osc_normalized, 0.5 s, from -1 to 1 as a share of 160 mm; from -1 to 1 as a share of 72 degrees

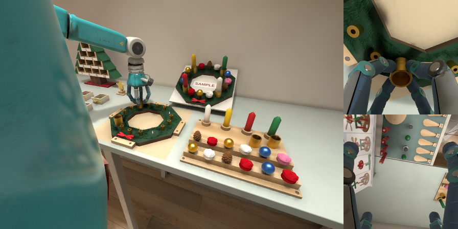R 520 -255 407, 0 0 -100, 0 100 0, 126, tips 0 -73 123, 72 0 123, 0 72 123, -72 0 123. L 325 632 38, -1 0 -100, -56 -83 0, 22, tips 0 17 123, 17 0 123, 0 -18 123, -18 0 123. Base. Head 57 31. Camera 125 75 314, 47 72 -51, 83 -55 0

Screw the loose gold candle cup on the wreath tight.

[0.000, 0.000, 0.000, 0.000, 0.000, 0.000, -1.00, 0.000, 0.000, 0.000, 0.000, 0.000, 0.000, 0.000, 0.000, 0.000, 0.000, 0.000, 0.000, -0.004, -0.003, -0.002, -0.001, 0.000, -0.327, 0.89, 0.000, 0.000, 0.000, -0.002, 0.006, -0.006, 0.000, 0.000, 0.000, 0.001, 0.006, 0.000, 0.000, 0.000, 0.000, 0.000, 0.000]
